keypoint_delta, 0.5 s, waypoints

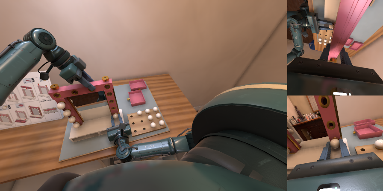R -154 521 365, -36 9 93, 93 1 36, 28. L -225 306 385, 41 90 13, -29 -1 96, 31. Base. Head -35 44. Camera 604, 0 69 72, 100 0 0

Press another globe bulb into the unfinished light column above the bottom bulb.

R502500495488499496511499505 L502514500509500468491499528 B500500500
